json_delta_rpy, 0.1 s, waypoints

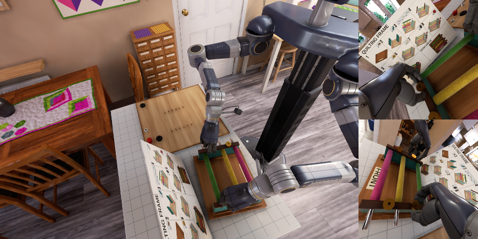R 514 32 981, 0 -1 -100, 70 71 0, 32, tips 15 23 124, 24 70 125, 6 70 125, -10 40 66, -21 39 60. L 593 264 981, 0 1 -100, -91 42 0, 32, tips 15 -23 125, 24 -71 126, 6 -70 125, -10 -40 66, -21 -39 59. Base. Camera 805 379 1715, -25 -60 -76, -87 49 -10

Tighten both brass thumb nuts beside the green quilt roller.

{"right": {"position": {"x": 1.2, "y": 0.3, "z": -0.1}, "rotation": {"roll": 0.2, "pitch": 0.2, "yaw": 25.7}, "grip": 0.32, "thumb": {"thumb_x": -0.4, "thumb_y": 0.1, "thumb_z": 0.0}, "index": {"index_x": 0.1, "index_y": 0.5, "index_z": 0.0}, "middle": {"middle_x": 0.0, "middle_y": -0.8, "middle_z": 0.0}, "ring": {"ring_x": -0.1, "ring_y": 0.1, "ring_z": 0.1}, "little": {"little_x": 0.3, "little_y": -0.1, "little_z": -0.1}}, "left": {"position": {"x": 0.2, "y": -1.0, "z": -0.4}, "rotation": {"roll": -0.1, "pitch": 0.2, "yaw": 25.7}, "thumb": {"thumb_x": 0.3, "thumb_y": 0.4, "thumb_z": 0.0}, "middle": {"middle_x": 0.0, "middle_y": 0.8, "middle_z": 0.1}, "ring": {"ring_x": 0.0, "ring_y": -0.1, "ring_z": 0.1}, "little": {"little_x": -0.6, "little_y": -0.9, "little_z": 0.0}}, "base": {"forward": 0.4, "left": 0.6, "turn_left": 0.0}}
